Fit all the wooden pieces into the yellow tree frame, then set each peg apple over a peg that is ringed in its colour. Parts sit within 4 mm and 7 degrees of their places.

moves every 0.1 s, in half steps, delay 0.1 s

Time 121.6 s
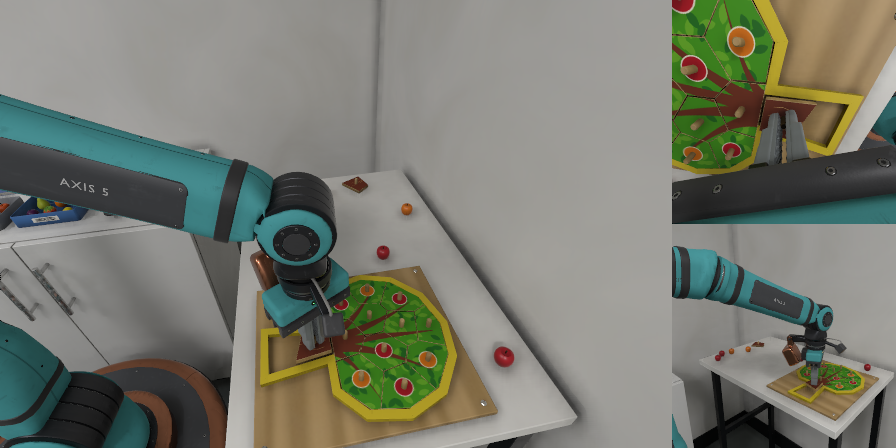C537 R488614324500600499421499438006

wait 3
R500500500500502500500
R500502500
R500504500
R498506499
R500508500
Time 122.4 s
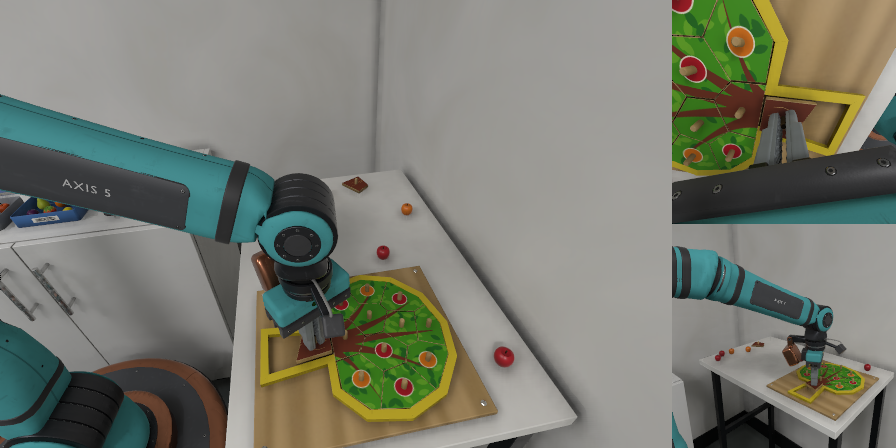C537 R488615324500600499421499439006

R500508500
R502508501
R502508501
hold
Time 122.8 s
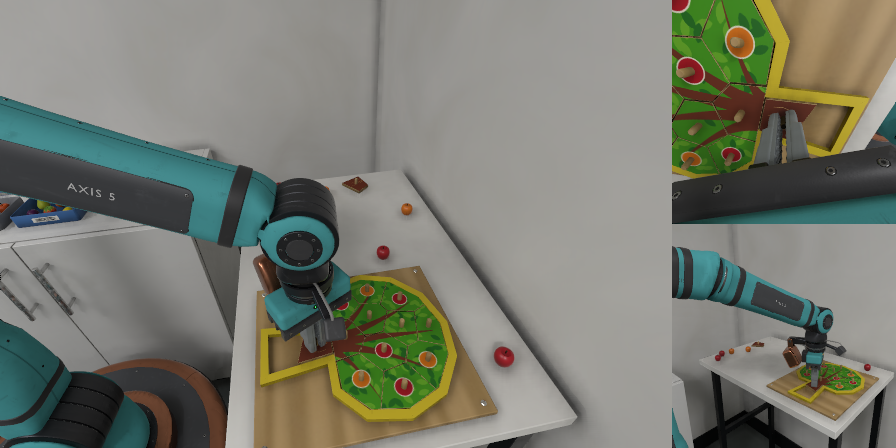C537 R488616324500600499421499439006

hold
R498498499
hold
hold
R498498499501500498515
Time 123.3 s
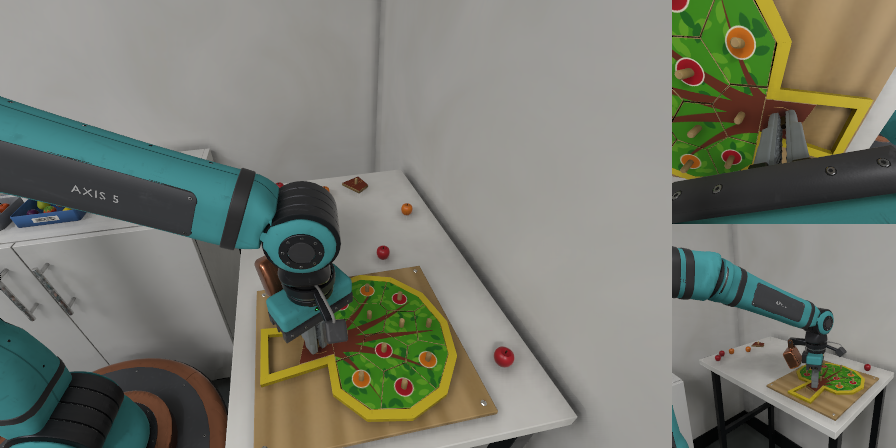C537 R488617324500600499421499439006

hold
hold
R497496500
hold
hold
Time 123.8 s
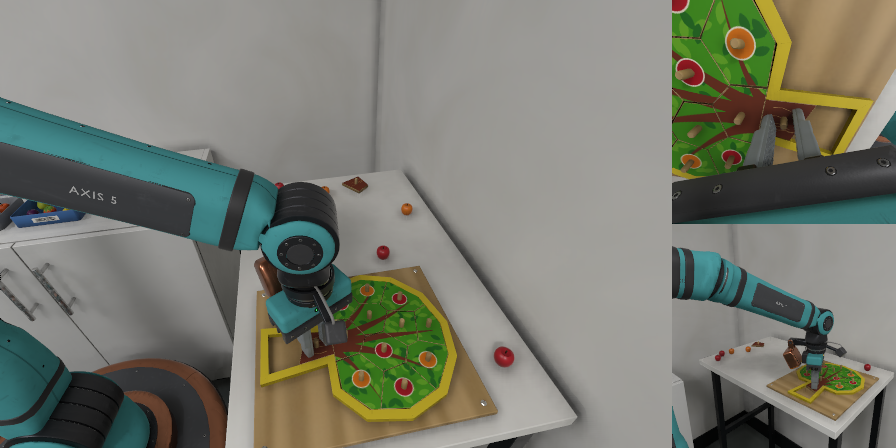C537 R488617324500600500421500439021

hold
R498492499
R499486502
R499472507
R501464521
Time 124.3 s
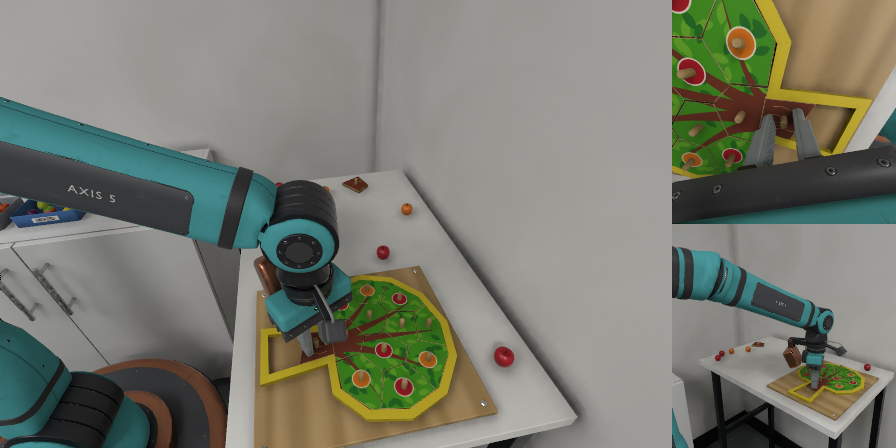C537 R488616324500600500421500439021

R507466556
R515476595
R520486634
R523494660
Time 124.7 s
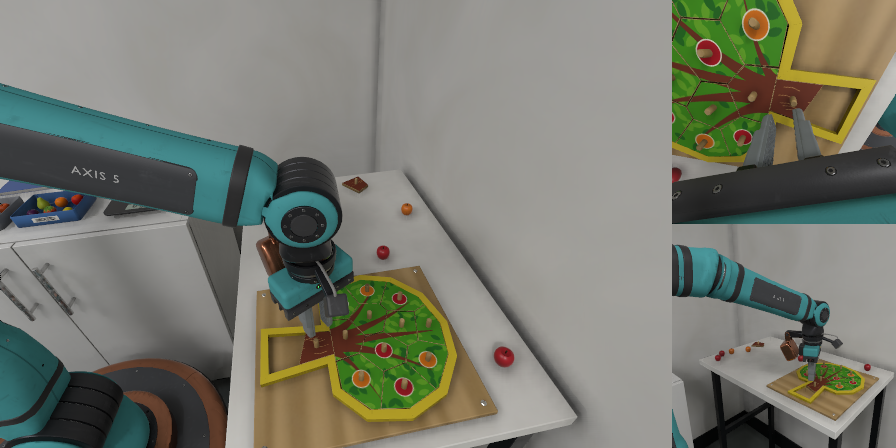C537 R490611331500600500421500439021

R527496675
R527498680
R528498683
R526498685
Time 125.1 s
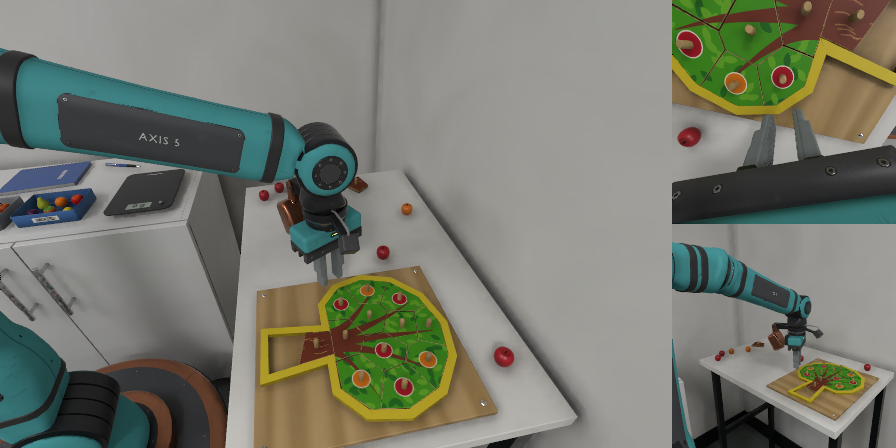C537 R494611357500600499421500439021

R528498686
R528498686
R528498686
R526500685
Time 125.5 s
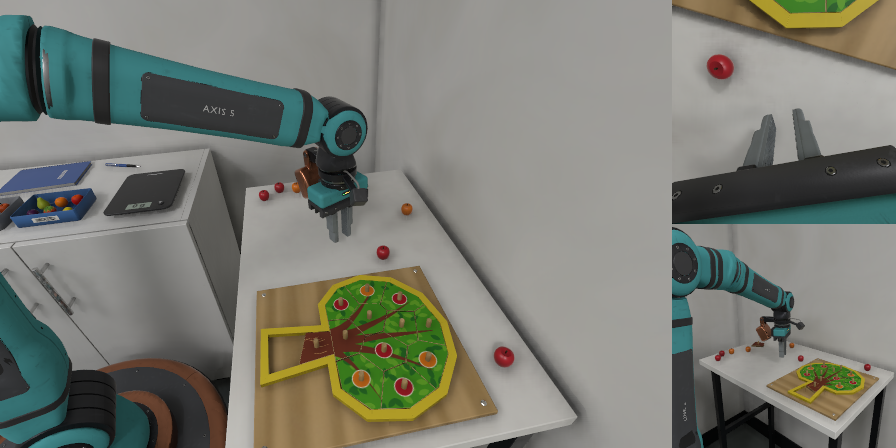C537 R499611387500600499421499439021

R528500683
R529500684
R529500684
R529502682
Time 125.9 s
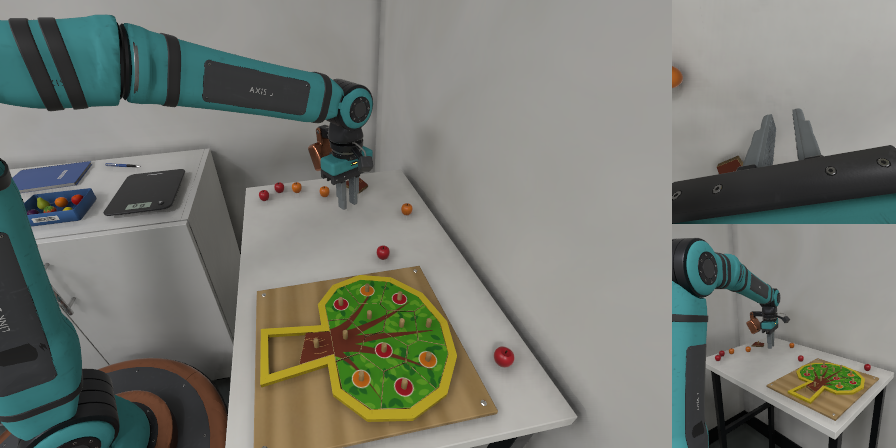C537 R504611416500600499421500439021

R526504669
R523504647
R516502606
R510500569
